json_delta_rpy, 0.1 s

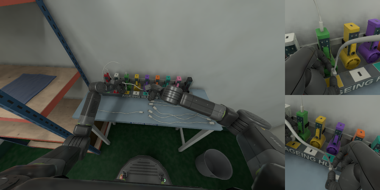R 481 -13 117, 10 41 -90, 99 -4 9, 1, tips 17 35 106, 18 57 108, 7 45 62, -10 42 56, -22 41 51. L 581 153 64, 9 -58 -81, -99 4 -14, 4, tips 17 -34 107, 18 -60 108, 7 -45 62, -10 -43 56, -22 -42 51. Base. Camera 92 4 580, 65 4 -76, 5 -100 0

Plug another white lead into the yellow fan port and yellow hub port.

{"right": {"position": {"x": -0.5, "y": 0.4, "z": -0.1}, "grip": 0.00}, "left": {"position": {"x": -0.5, "y": 0.5, "z": -0.5}, "grip": 0.00}}
